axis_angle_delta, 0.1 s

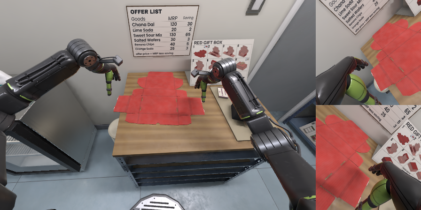R 626 -194 981, -9 -1 -100, 99 12 -9, 96, tips 15 -12 123, 21 106 124, 4 106 125, -13 107 122, -28 104 102. L 567 241 1060, -5 1 -100, -100 5 5, 96, tips 15 12 123, 21 -106 124, 4 -106 125, -13 -107 122, -28 -104 102. Base. Head 3 47. Camera 104 5 1444, 67 4 -74, 6 -100 0

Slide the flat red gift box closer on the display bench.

right position: 1.8 0.1 -1.5; rotation: 0.12 -0.98 -0.16 0.3; thumb: 0.0 0.0 0.0; index: 0.0 0.0 0.0; middle: 0.0 0.0 0.0; ring: 0.0 0.0 0.0; little: 0.0 0.0 0.0
left position: 3.4 0.6 -4.3; rotation: 0.00 0.07 -1.00 1.0; thumb: 0.0 0.0 0.0
base: 0.0 0.0 0.0
